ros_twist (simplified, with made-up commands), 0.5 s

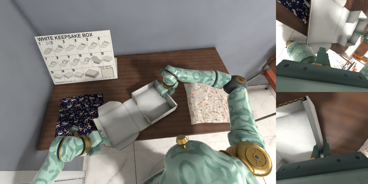R 560 -222 23, 0 0 -100, 7 -100 0, 9. L 452 170 109, 4 -56 -82, 6 -82 57, 0. Base. Camera 270 90 764, 45 -21 -87, -46 -89 -2

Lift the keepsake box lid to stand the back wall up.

right_twist: {linear: {x: 0.000, y: 0.000, z: 0.000}, angular: {x: 0.00, y: 0.00, z: 0.00}}
right_gripper: {position: 0.006}
left_twist: {linear: {x: -0.014, y: 0.105, z: -0.045}, angular: {x: -0.01, y: -0.01, z: 0.01}}
left_gripper: {position: 0.000}
cmd_vel: {linear: {x: 0.000, y: 0.000}, angular: {z: 0.000}}
